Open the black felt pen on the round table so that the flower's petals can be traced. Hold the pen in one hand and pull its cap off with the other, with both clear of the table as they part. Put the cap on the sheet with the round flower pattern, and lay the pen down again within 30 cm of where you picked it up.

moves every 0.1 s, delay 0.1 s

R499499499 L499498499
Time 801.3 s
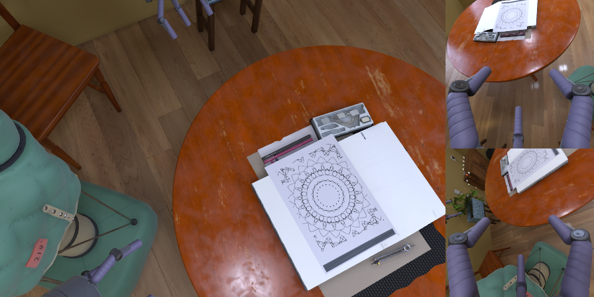C571 R464657250556566550555516418102e369555207 L484675389551562441436481425102e414571383

L501498494501498500500
L506497485504496501500
L511495473507492503500
R498498499 L517492462510489504500
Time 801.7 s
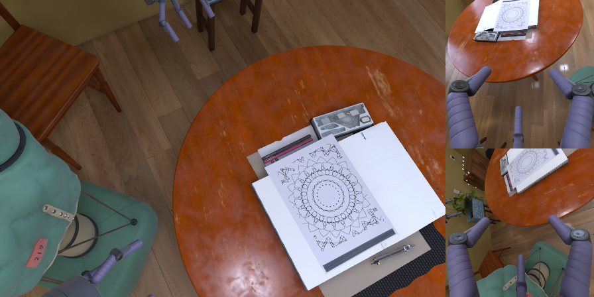C571 R464657250556566550555516418102e369555207 L485675386552564443438483423102e413570382

L521491453512486505500
L523491448513484505500
L523491446514483505500
L522491445514483505500
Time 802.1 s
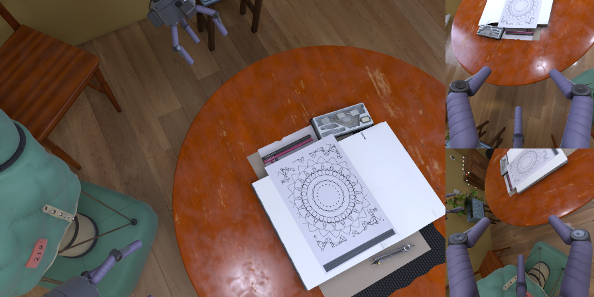C571 R464657250556566550555516418102e369555207 L493673371556573462453491412102e411561370

L521492449514484505500
L518494456512486504500
L516496462511488504500
L516500465510488503500
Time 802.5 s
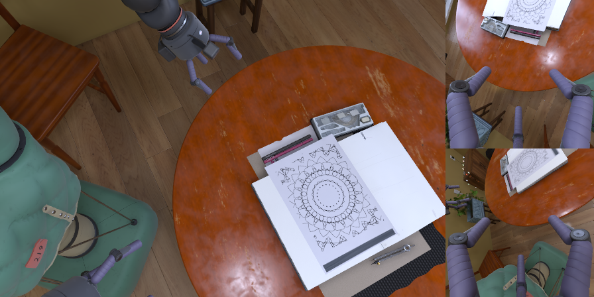C571 R464657250556566550555516418102e369555207 L501672354556581484470503405102e409556361

L516503466510488503500
L516507465510488503479
L515513463510489500500
L516520460510490496460
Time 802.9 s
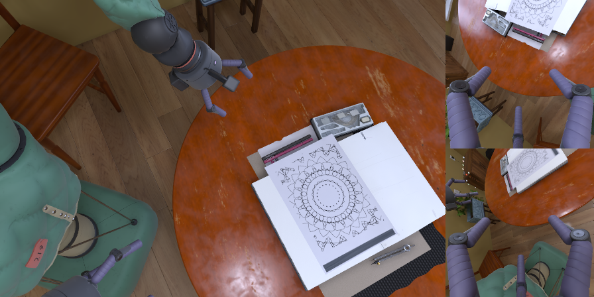C571 R464657250556566550555515418102e369555207 L506674343554584502483513402102e418555357

L518529459510491492460
L519536459510492490460
L518543461510492489461
L517547464509493489464e560549458
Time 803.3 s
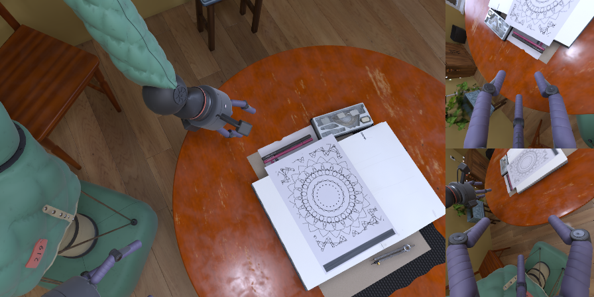C571 R464657250556566550555515418102e368555207 L513684329559579518495526403047e433562348

L515548468509493489500
L513546472508494490490
L512541479506495493500
L511536487
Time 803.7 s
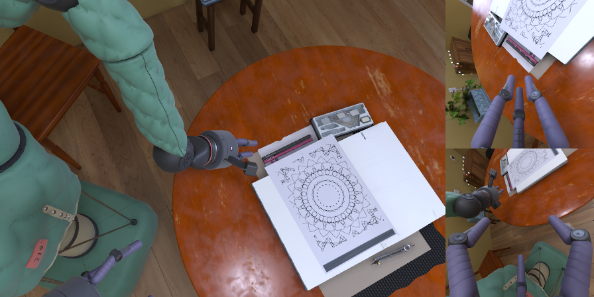C571 R464657250556566550555516418102e368555207 L518701318565569531507535407021e452579333

L511530495
L509525499
L506517500500500499500
hold
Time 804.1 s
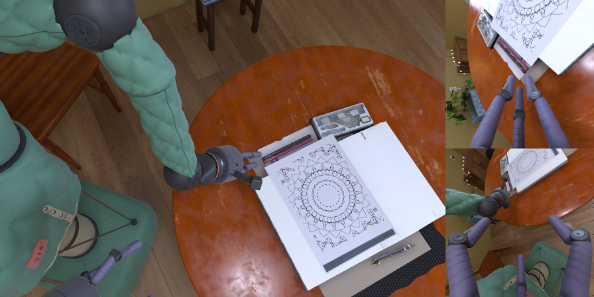C571 R464657250556566550555516418102e368555207 L522711316566567534509537408021e459591328

hold
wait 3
L499498500
L498497500
L498496500
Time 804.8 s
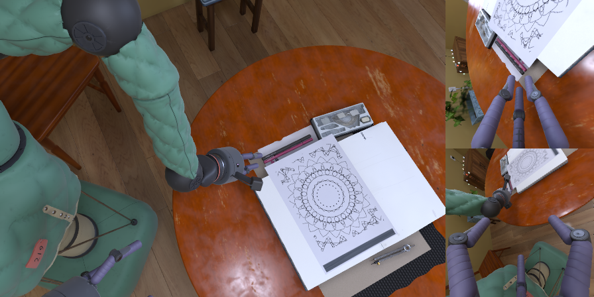C571 R464657250556566550555516418102e368555207 L522713316566567534510537408021e461593327

hold
hold
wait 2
L501500501
L502502501
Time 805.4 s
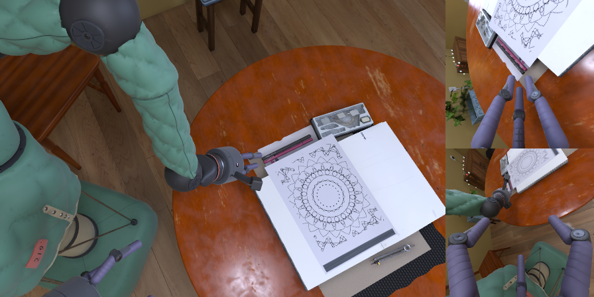C571 R464657250556566550555516418102e368555207 L522712316566567534510537408021e460593327

L503503502
L503504501
L503504501500501500500
L503504501
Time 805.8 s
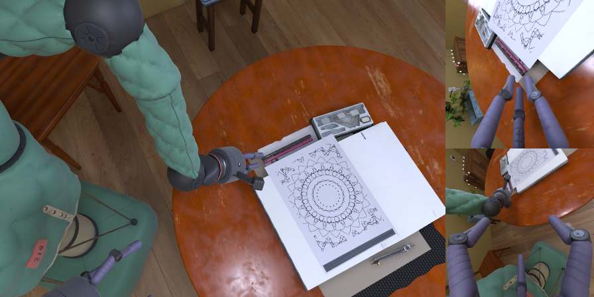C571 R464657250556566550555516418102e368555207 L524714316566567534509537408021e461594328

L503504502
L503503502
L503503502
L503503501
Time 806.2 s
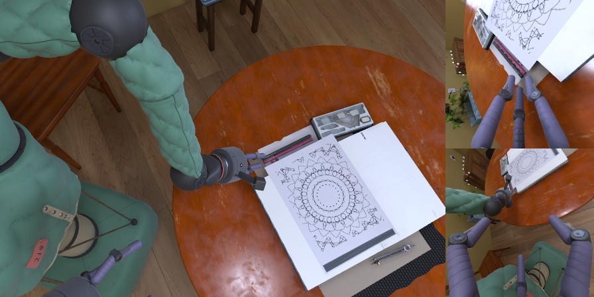C571 R464657250556566550555516418102e368555207 L525716317566567533509537408021e462596328

L502504501
L501503500
L499503500
L499502500
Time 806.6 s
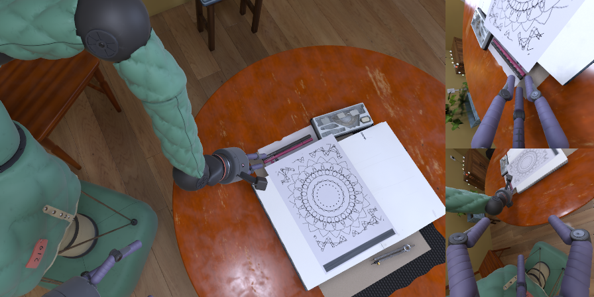C571 R464657250556566550555516418102e368555207 L526717317567567533509537408021e463597328

L499503500
L500502500
L499503500
L499502500
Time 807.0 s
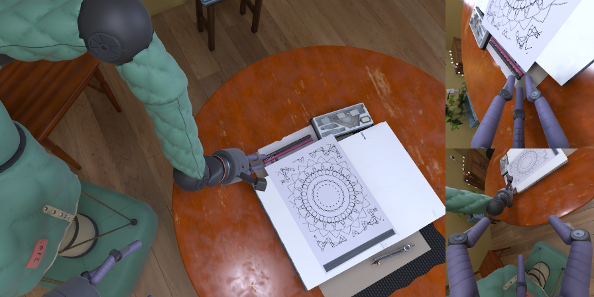C571 R464657250556566550555516418102e368555207 L526719317567567533509537408021e463599328

L499498500
hold
hold
hold
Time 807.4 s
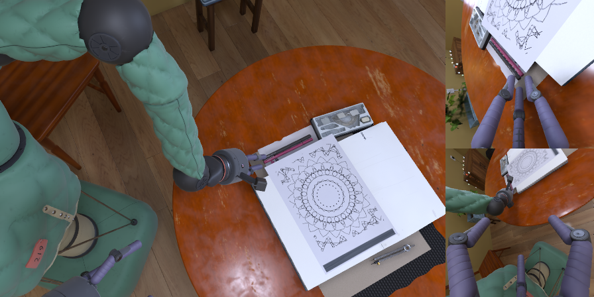C571 R464657250556566550555516418102e368555207 L526719317567567533509537407021e463599328

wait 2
L502497502
L504496504
L508496506
L509497506
L510498506
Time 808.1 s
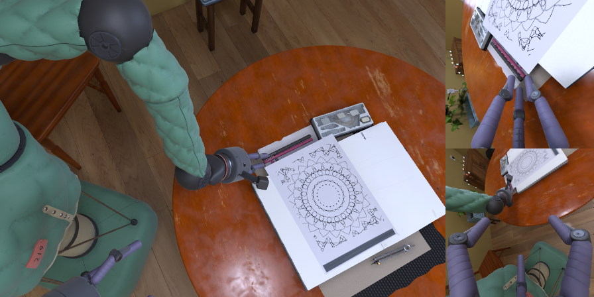C571 R464657250556566550555516418102e368555207 L527718318567567533509537408021e463599329

L509499505
L506501503
L503503502
L500503500
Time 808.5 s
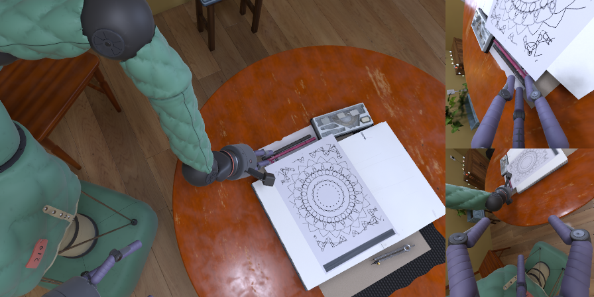C571 R464657250556566550555516418102e368555207 L531718320567567533509537408021e464599330

hold
hold
L499501500500500500492
hold
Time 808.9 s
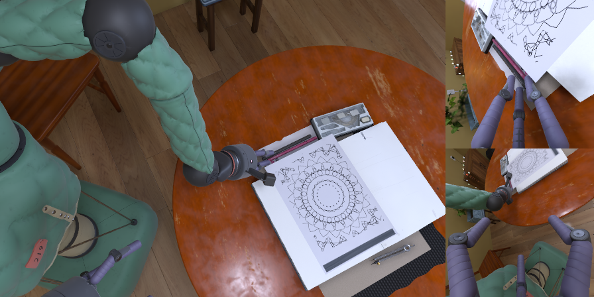C571 R464657250556566550555516418102e368555207 L531719320567567533509537408021e464600330

hold
hold
hold
hold
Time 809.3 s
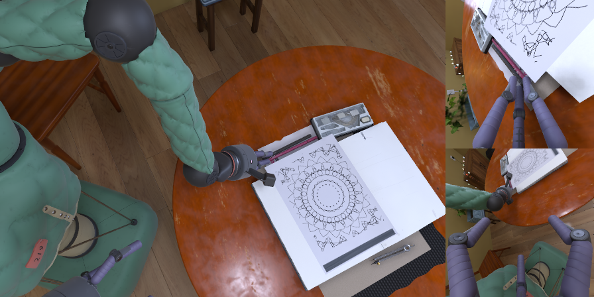C571 R464657250556566550555516418102e368555207 L531719320567567533509537408013e464600330

L499500500500500500497
hold
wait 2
L499488501
R501500501500500499493 L499477500
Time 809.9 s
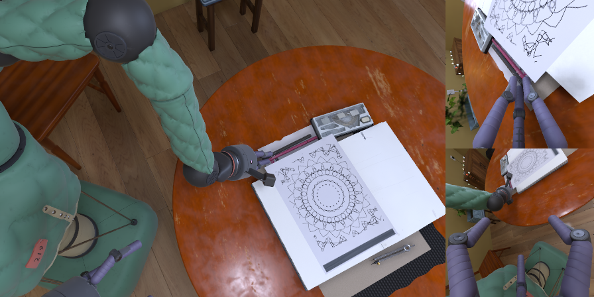C571 R464657250556566550555516418102e368555207 L531719320567567533509537408013e464601330

R508504505499500497500 L497465499500501500500
R516510511498499493481 L492462495499502500500
R528518518496499488500e523527511 L484466489495506499500
R537526524494499485468e530539517 L475473482490510498500
